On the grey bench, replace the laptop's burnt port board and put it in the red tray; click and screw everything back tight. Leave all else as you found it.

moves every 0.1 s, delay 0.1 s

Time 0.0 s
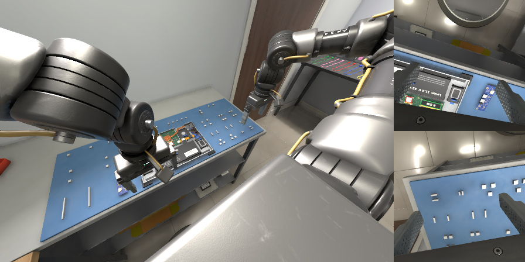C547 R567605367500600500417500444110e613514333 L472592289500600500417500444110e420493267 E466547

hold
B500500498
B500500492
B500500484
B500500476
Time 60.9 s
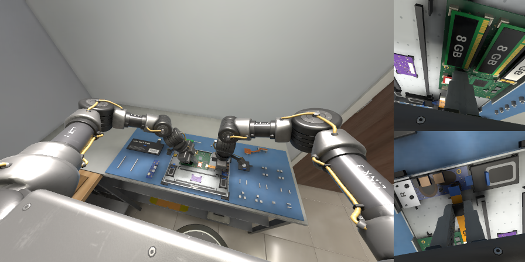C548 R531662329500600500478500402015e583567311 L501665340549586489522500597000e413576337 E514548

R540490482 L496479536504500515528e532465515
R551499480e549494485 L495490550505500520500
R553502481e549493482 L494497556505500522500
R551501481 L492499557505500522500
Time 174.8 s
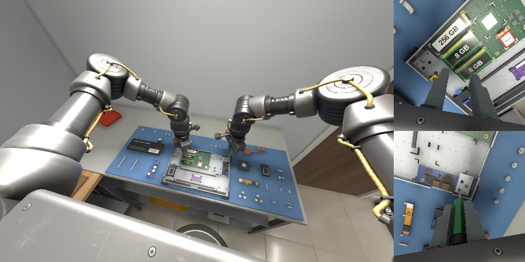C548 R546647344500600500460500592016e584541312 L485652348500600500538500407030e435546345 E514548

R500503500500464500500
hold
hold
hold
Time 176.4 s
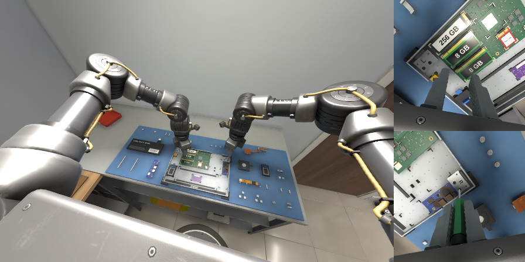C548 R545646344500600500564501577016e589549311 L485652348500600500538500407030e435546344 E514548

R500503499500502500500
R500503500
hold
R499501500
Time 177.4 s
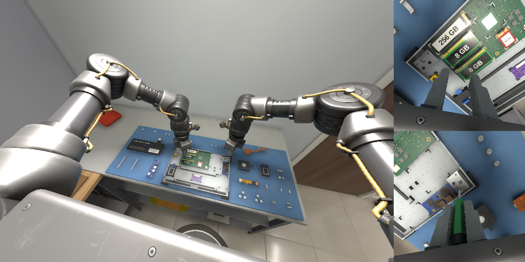C548 R546647344500600500558500581016e589549312 L485652348500600500538500407030e435546345 E514548

R500502500500451500500
R500502500500450500500
R500503500500450500500
R500503500500449500500e490487501
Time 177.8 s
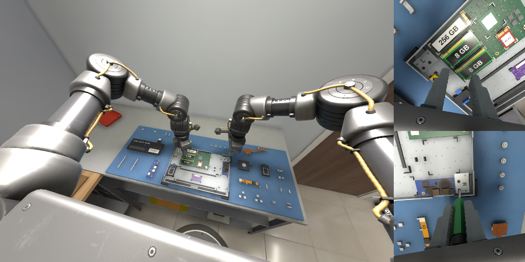C548 R546647344500600500498500600016e587545312 L485652348500600500538500407030e435546345 E514548

R500503500500450500500
R500503500500453500500
R500503500500469500500
R500503500500488500500
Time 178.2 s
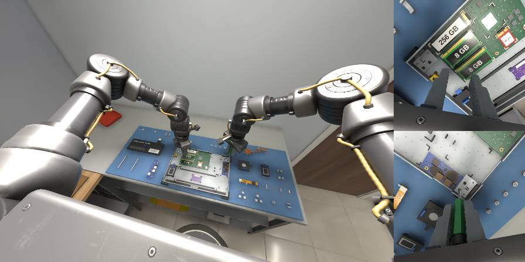C548 R546648344500600500433500575016e583540312 L485652348500600500538500407030e435546345 E514548

hold
hold
R500499500500503500500
R500496500500507500500
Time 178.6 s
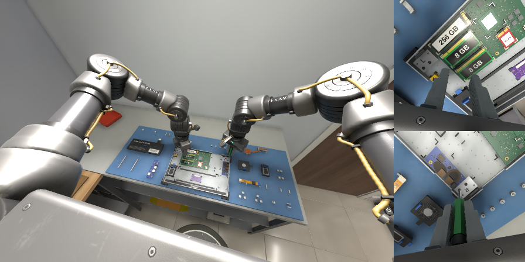C548 R546648344500600500426500568016e582539312 L485652348500600500538500407030e435546345 E514548

R500494500500514500500
R500494500500520500500
R500493499500528500500
R501491499500534500500
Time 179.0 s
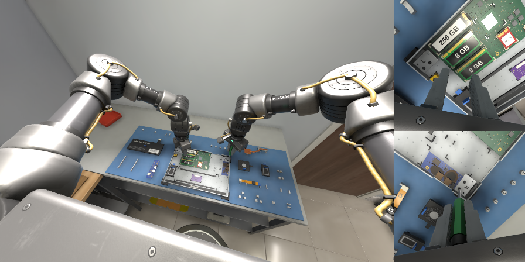C548 R545645344500600500444500583016e584539311 L485652348500600500538500407030e435546345 E514548

R504489499500538500500
R506488499500539500500
R508488498500539500500
R509489496500539500500
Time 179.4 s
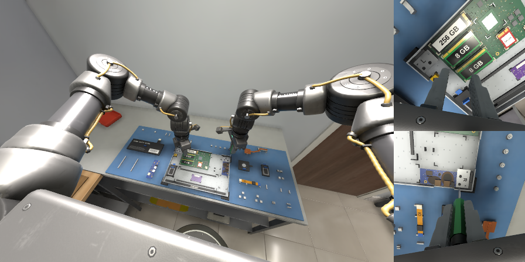C548 R547641343500600500496500600016e588540311 L485652348500600500538500407030e435546344 E514548

R511492493500540500500
R513495491500540500500
R515497491500541500500
R515498490500540500500e520502493
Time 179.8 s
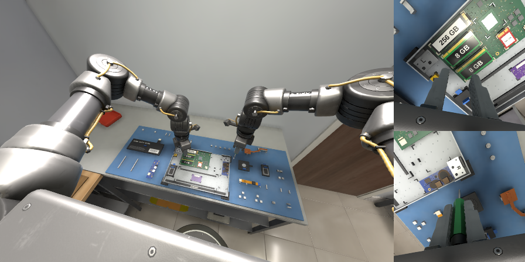C548 R552638341500600500551500586016e596541309 L485652348500600500538500407030e435546344 E514548

R515497490500540500500
R515496490500540500500
R515497490499541500500
R515498490500540500500e518501492
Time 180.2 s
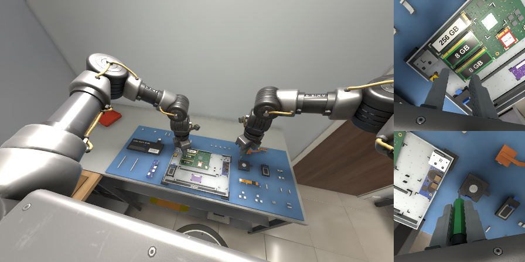C548 R559636337500600500590500544016e604542306 L485652348500600500538500407030e435546344 E514548

R516497490500540500500e515494492
R515497491500539500500e514494492
R513497492499535500500e513499493
R511498493499529500500e511502494
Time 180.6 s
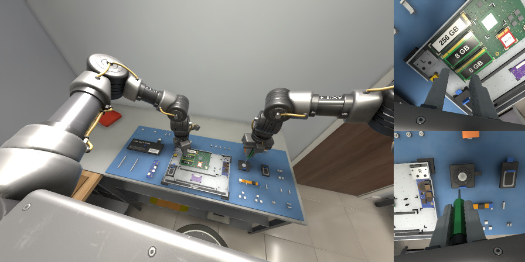C548 R565635333500600500599500488016e610541302 L485652348500600500538500407030e435546345 E514548

R508498495500521500500
R504499497500513500500
R502499498500506500500
hold
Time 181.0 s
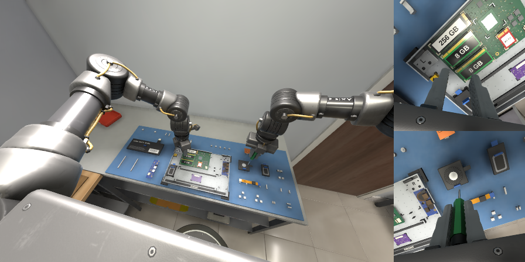C548 R568635331500600500593500462016e614542300 L485652348500600500538500407030e435546344 E514548

hold
hold
B500500497
B500500486
R500500500 B500500471
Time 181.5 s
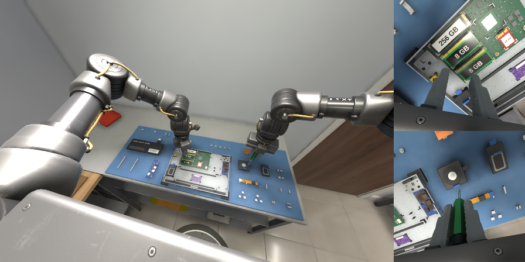C548 R568635331500600500592500462016e615542301 L485652348500600500538500407030e435546344 E514548

R502500499 L502499500 B500500456
B500500444
B500500435
L502500499 B500500430
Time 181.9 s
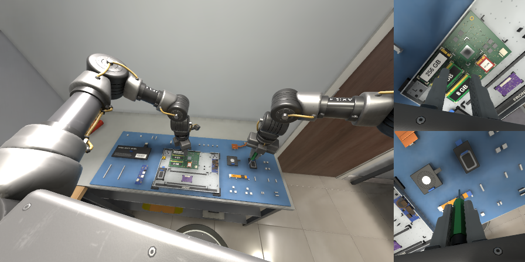C548 R568635331500600500592500462016e613542303 L485652348501600500538500407030e432546343 E514548

B500500428
B500500429
B500500435
B500500442
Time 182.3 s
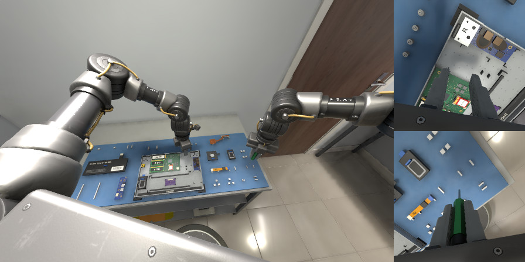C548 R568635331500600500592500462016e613542303 L485652348500600500538500407030e432546343 E514548

B500500452
L498500500 B500500466
B500500482
L497500500500500500500
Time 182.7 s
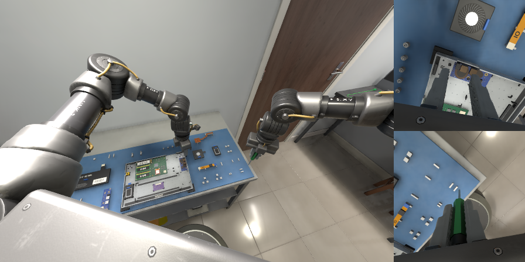C548 R568635331499600500592501462016e614542301 L485652348500600500538500407030e434546344 E514548

R497500501
R498500501
hold
hold
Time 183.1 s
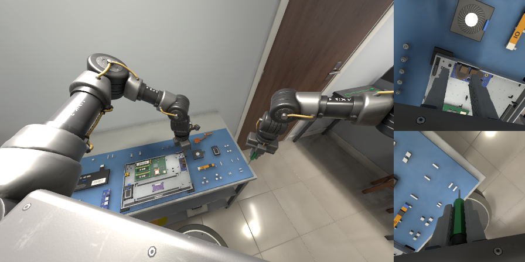C548 R568635331500600500592500462016e615542300 L485652348500600500538500407030e436546344 E514548

L498502496500501501480
L494507492500503502500
L489513485499505503500
L486518479498507503500e498516500
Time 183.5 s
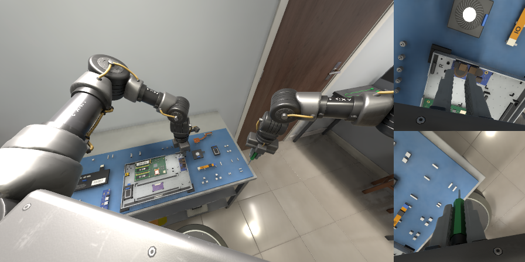C548 R568635331500600500592500462016e615542300 L483654346498600500535500406011e435547345 E514548

Re500501500 L487520479498507504500e496523500
L489520483499505503500
L494516490500503502500
L497514495
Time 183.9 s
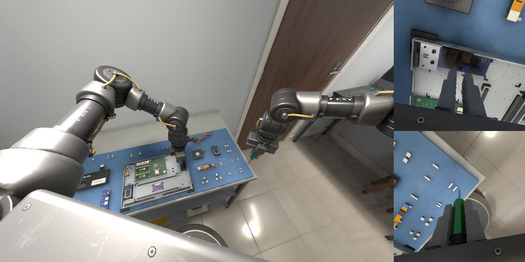C548 R568635331500600500592500462016e615542300 L478662338494600498527500404010e435554345 E514548

L499507499
hold
hold
hold
hold
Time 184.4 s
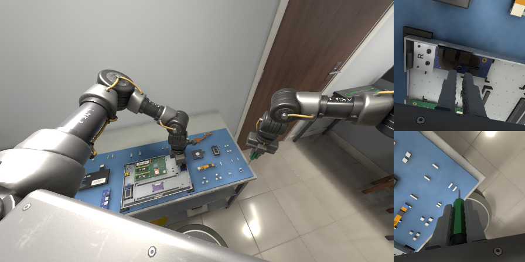C548 R568635331500600500592500462016e615542300 L478664337493600498526500404010e435557345 E514548

L500503501
L500505502
L500505501
L501504501
L500504500
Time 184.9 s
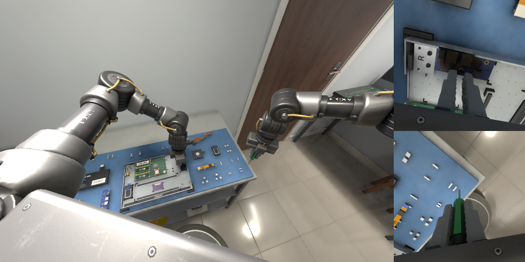C548 R568635331500600500592500462016e615542300 L478666338493600498526500404010e435559344 E514548

L500503499
hold
hold
L500500500500500500497
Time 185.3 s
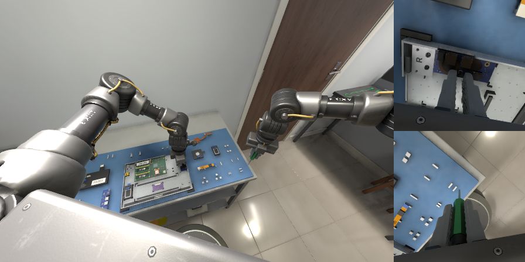C548 R568635331500600500592500462016e615542300 L478667338493600498526500404010e435559344 E514548

hold
hold
L500500500500500500497
hold
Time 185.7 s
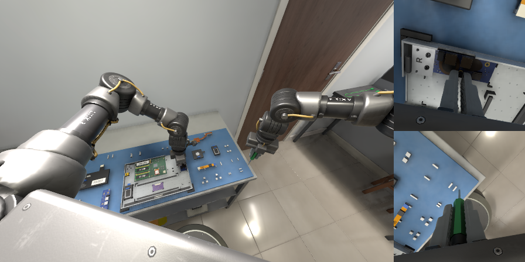C548 R568635331500600500592500462016e615542300 L478667338493600498526500404005e435559344 E514548

hold
L500500500500500500505
hold
hold
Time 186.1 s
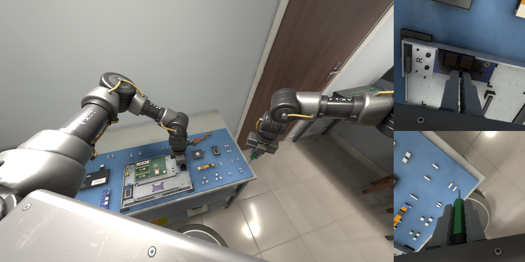C548 R568635331500600500592500462016e615542300 L478667338493600498526500404004e435559344 E514548

hold
hold
L500499500
L500498500
L500497500
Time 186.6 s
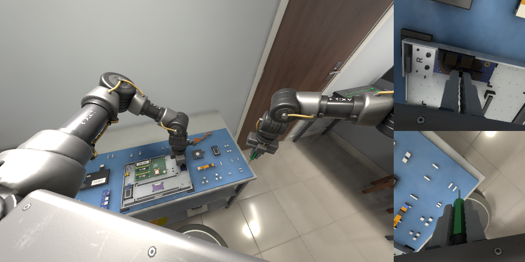C548 R568635331500600500592500462016e615542300 L478667338493600498526500404005e435559344 E514548

L500497500
hold
hold
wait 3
L500494500
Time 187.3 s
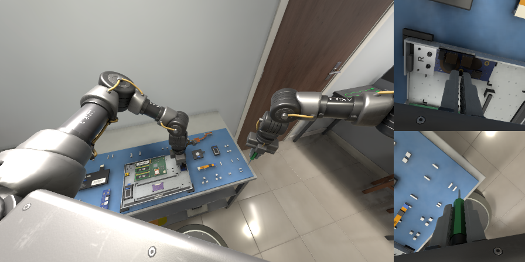C548 R568635331500600500592500462016e615542300 L478666338493600498526500404005e435558344 E514548

L498488502
L491487511
L481490523
L472495534e472497497
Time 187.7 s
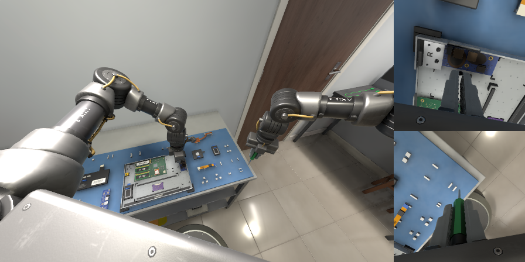C548 R568635331500600500592500462016e614542300 L475662341493600498526500404005e433555345 E514548

Re501501500 L467498540e468503496
L465500542
L466500541
L471502534
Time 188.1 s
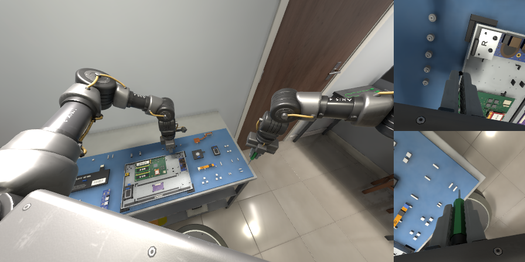C548 R568635331500600500592500462016e615542300 L462661358493600498526499404005e422555343 E514548

L479504526
L489509515
L496511506
L500508500
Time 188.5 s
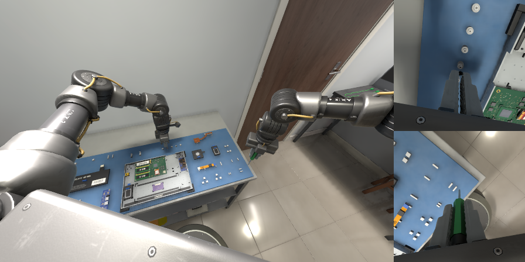C548 R568635331500600500592500462016e615543300 L454664367493600498526500404005e418556342 E514548

hold
hold
L500499500
hold
hold
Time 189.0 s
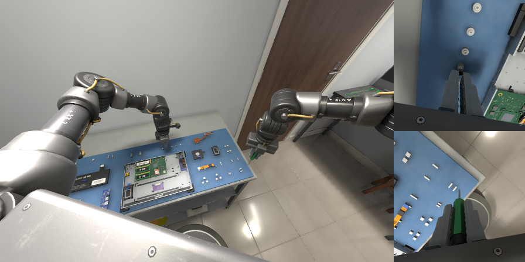C548 R568635331500600500592500462016e615543300 L454665367493600498526500404005e419558342 E514548

hold
L500500499500500500507
L500501499
L500502500
L500503500
hold
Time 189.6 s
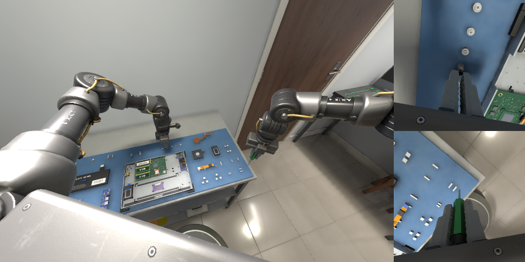C548 R568635331500600500592500462016e615543300 L454666367493600498526500404005e419558342 E514548

L499502499
L499502499
L500503499
L500503500
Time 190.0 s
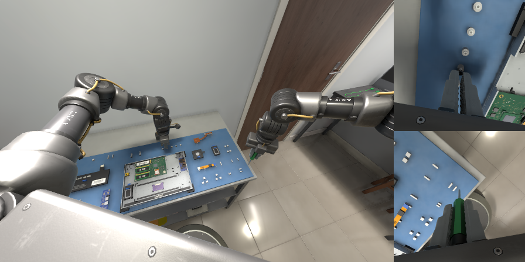C548 R568635331500600500592500462016e615543300 L454667367493600498526500404005e419559342 E514548

L500502500
L500502500
hold
hold
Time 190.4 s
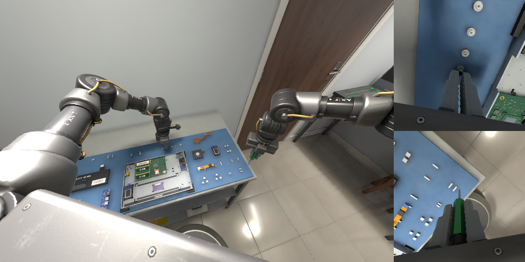C548 R568635331500600500592500462016e615543300 L454668367493600498526500404005e419559342 E514548

hold
L500500500500500500510
L500500500500500500505
hold
hold
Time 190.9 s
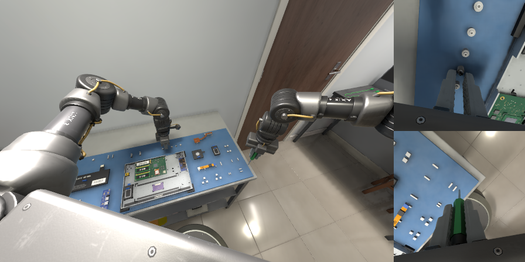C548 R568635331500600500592500462016e615543300 L454668367493600498526500404015e419560342 E514548

hold
hold
hold
hold
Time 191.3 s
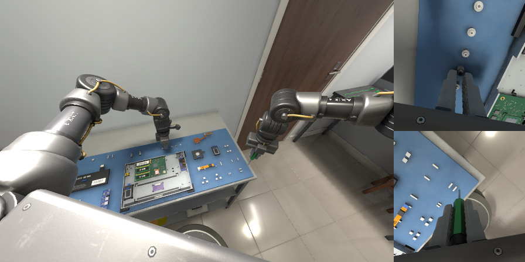C548 R568635331500600500592500462016e615543300 L454668367493600498526500404010e419560342 E514548

hold
L500495500
L501490499500499500500
L505485495500497500500
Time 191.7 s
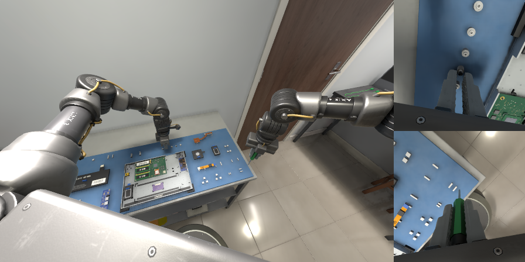C548 R568635331500600500592500462016e615543300 L454667367493600498526500404010e419559342 E514548

L511483490500495500500
L522487481500490501500
L531494473499485502500
L535499469499483502500
